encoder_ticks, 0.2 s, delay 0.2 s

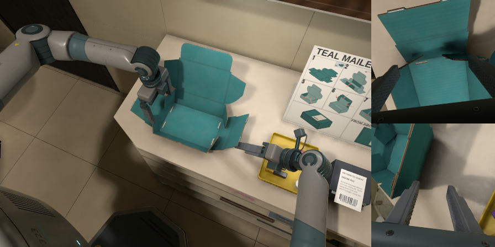R joints 39 38 -42 75 102 -75 -8, 627 -192 51, -3 79 -62, 35 -57 -74, 50. L joints 71 34 -86 103 73 -87 171, 575 148 89, 0 0 -100, 98 20 0, 126. Torso joints 831. Base. Camera 282 -291 934, 31 33 -89, 61 -79 -9
2489,2486,1569,2907,3205,1197,1951,50,2853,2432,1071,3221,2877,1055,3994,126,831,0,0,2048

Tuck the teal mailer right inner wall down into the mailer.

2476,2455,1574,2931,3224,1209,1974,51,2810,2407,1110,3200,2845,1037,4011,126,830,0,0,2048
